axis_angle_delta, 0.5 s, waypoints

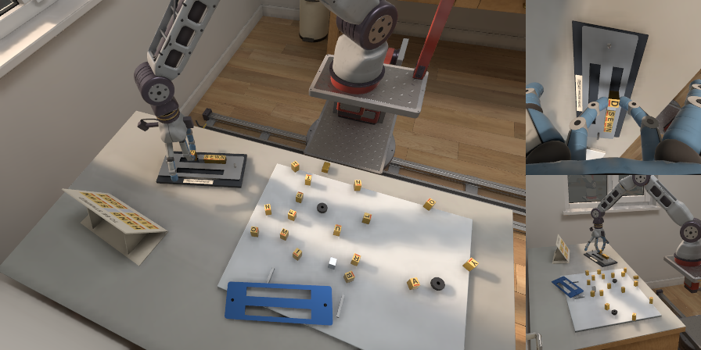R 758 -385 64, -1 0 -100, -90 -45 1, 126, tips 18 -98 131, 18 104 128, -18 15 150, -18 -15 150. Camera 1184 109 758, -50 -29 -82, -39 92 -8

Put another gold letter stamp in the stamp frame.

position: -0.2 0.1 -0.3; rotation: 0.02 -0.45 -0.89 1.7; index: 0.0 0.0 0.1; middle: 0.0 -1.1 -0.3; ring: 0.0 1.0 -0.3
